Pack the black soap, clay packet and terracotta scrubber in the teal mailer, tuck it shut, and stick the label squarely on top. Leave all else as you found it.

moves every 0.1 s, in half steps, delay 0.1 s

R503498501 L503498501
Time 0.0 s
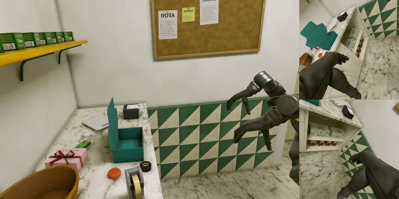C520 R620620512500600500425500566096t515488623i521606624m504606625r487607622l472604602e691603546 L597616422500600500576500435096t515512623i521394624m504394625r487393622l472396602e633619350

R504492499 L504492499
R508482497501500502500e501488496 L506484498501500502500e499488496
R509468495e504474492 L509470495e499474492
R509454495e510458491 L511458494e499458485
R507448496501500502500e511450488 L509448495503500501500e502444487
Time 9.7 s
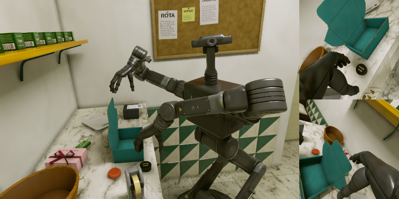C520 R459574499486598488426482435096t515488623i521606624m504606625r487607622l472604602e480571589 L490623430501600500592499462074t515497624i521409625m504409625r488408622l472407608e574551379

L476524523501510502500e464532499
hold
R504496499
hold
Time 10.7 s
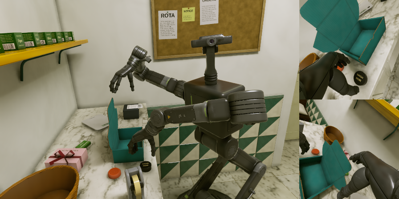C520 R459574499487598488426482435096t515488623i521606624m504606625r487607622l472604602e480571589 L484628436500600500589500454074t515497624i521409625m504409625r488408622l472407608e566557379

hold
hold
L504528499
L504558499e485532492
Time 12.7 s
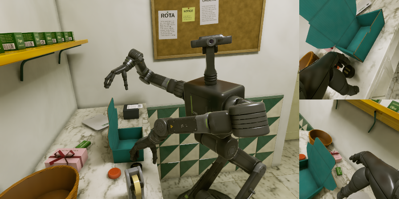C520 R446574517482594470418469452096t515488623i521606624m504606625r487607622l472604602e489581603 L486636434495600501589504454074t515497624i521409625m504408628r488408622l472407608e566565376

R411528574468524504500 L593480442e604486472
R406538565468524504500 L601488435499498496500e617500472
R403546557468524504500 L601488437
R400550556468524504500 L603490437501500496500
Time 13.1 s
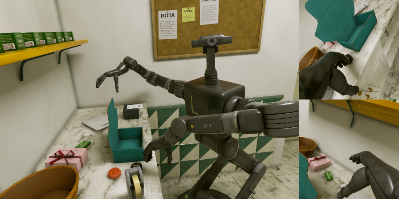C520 R429579530473585454413458473096t515488623i521606624m504606625r487607622l472604602e501589613 L503633424496600500589503455074t515497624i521409625m504409625r488408622l472407608e585563370

R402550553468524504500 L603490437501500496500
R409544549470522506500 L603490435
R426536539476518504500 L601490437499500496500
R447524526482512504500 L594490440499500496500
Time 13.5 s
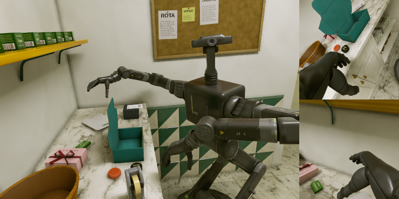C520 R410588540464573443412453495096t515488623i521606624m504606625r487607622l472604602e506591616 L522631412498600501589502455074t515497624i521409625m504409625r488408622l472407608e610572367

R474512511 L579492451
L554494465
R499500498500502500500 L527498480
hold
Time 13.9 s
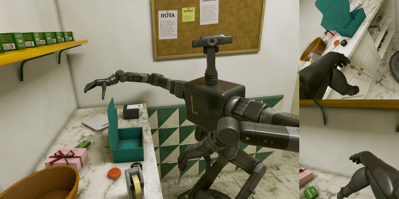C520 R405590542461570440413451501096t515488623i521606624m504606625r487607622l472604602e506591615 L535629404499600500589501455074t515497624i521409625m504409625r488408622l472407608e630586370

hold
L497500499499500498500
hold
hold
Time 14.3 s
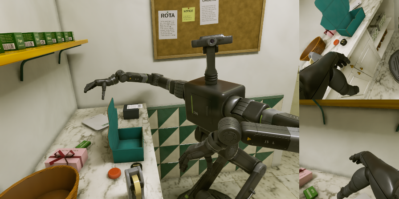C520 R405590542460570440413451501096t515488623i521606624m504606625r487607622l472604602e506591615 L536630404500600500589500455074t515497624i521409625m504409625r488408622l472407608e631586370

hold
hold
hold
R497498497
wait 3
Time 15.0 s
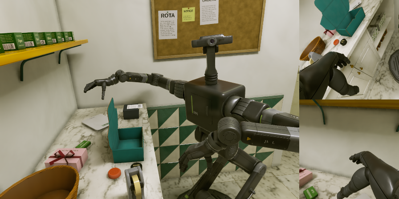C520 R405590542460570440413451501096t515488623i521606624m504606625r487607622l472604602e506591615 L536630404500600500589500455074t515497624i521409625m504409625r488408622l472407608e631586370

hold
L499498498
L499498496500498500500
L500500494500496500500
L502500493500496500500
L506500492499494498500
L505498490499492498500
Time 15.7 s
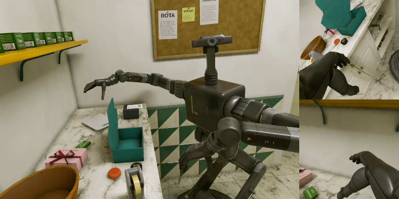C520 R405590542460570440413451501096t515488623i521606624m504606625r487607622l472604602e506591615 L536630403500600500590500457074t515497624i521409625m504409625r488408622l472407608e631587370

L504498488502490499500
L504498486502490499500
L506500485502488499500
L506500485501488497500
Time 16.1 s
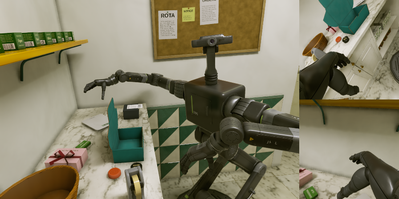C520 R405590542460570440413451501096t515488623i521606624m504606625r487607622l472604602e506591615 L537629401501600500592500462074t515497624i521409625m504409625r488408622l472407608e633588371

L506500487502486499500
L504498488502486499500
L504500488502486499500
L503500489504486499500
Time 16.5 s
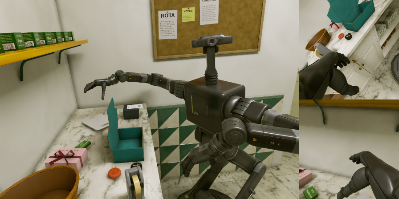C520 R405590542460570440413451501096t515488623i521606624m504606625r487607622l472604602e506591615 L538629399501600502595499470074t515497624i521409625m504409625r488408622l472407608e635591372

L501500489504486501500e508508504
L497500492504486501500e505506503
L494500496504486501500e503502501
L494500500506486500500e497500499
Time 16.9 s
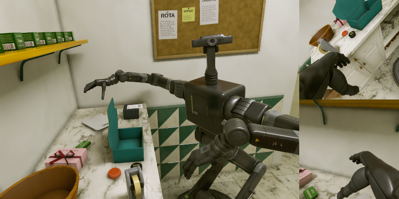C520 R405590542460570440413451501096t515488623i521606624m504606625r487607622l472604602e506591615 L538629397501600504598500479074t515497624i521409625m504409625r488408622l472407608e636592372

L490498501504488501500e495494497
L488498502504490501500e492490496
L485498505504490501500e490484495
L484498508504490501500e487478494
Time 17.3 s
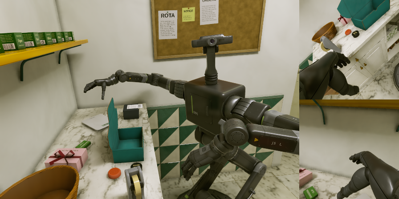C520 R405590542460570440413451501096t515488623i521606624m504606625r487607622l472604602e506591615 L536629398500600507599501487074t515497624i521409625m504409625r488408622l472407608e635591372

Re497504499 L482498510504492501500e484470497
L480496511503494501500
L480494511502494499500e483436499
L480494511500494500500
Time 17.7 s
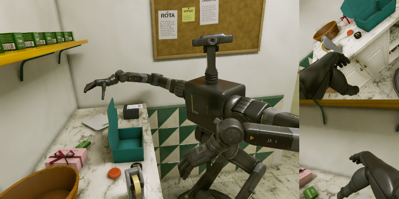C520 R405590542460570440413451501096t515488623i521606624m504606625r487607622l472604602e506592615 L533629400499600510600501492074t515497624i521409625m504409625r488408622l472407608e632586371

L480490511500494500500
L478488511498494501500
L481492513497496499500
L480492511496496499500
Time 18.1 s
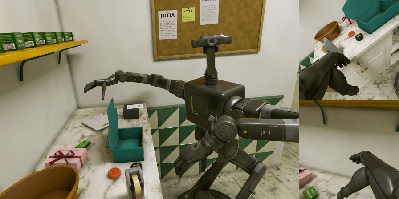C520 R405590542460570440413451501096t515488623i521606624m504606625r487607622l472604602e505592615 L529628402499600510600501496074t515497624i521409625m504409625r488408622l472407608e628574371

L482492510496496499500
L484490508496496499500
L485490507496498499500
L487490504496498499500
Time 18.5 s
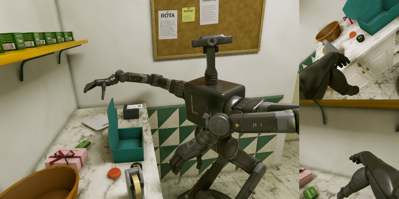C520 R405590542460570440413451501096t515488623i521606624m504606625r487607622l472604602e505592615 L526626404500600507600500498074t515497624i521409625m504409625r488408622l472407608e622566372

L491492503496498499500
L491492503494496500500
L492492503
L494494502496498499500
